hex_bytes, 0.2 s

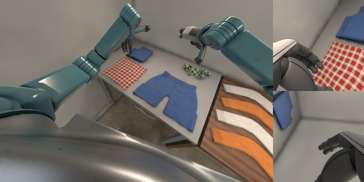R 286 263 484, 50 64 58, -67 -14 73, 96, tips 15 -12 123, 21 106 124, 4 106 125. L -54 352 523, 4 100 -8, 50 -9 -86, 41, tips 15 -19 124, 21 -75 125, 4 -75 125. Base. Head 20 57. Camera 1395, 0 84 54, 100 0 0

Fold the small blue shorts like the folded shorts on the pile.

9427648A093CAD08E4000800800800800800800800800800800800800800800800914800800800800800800800800800800800800800800
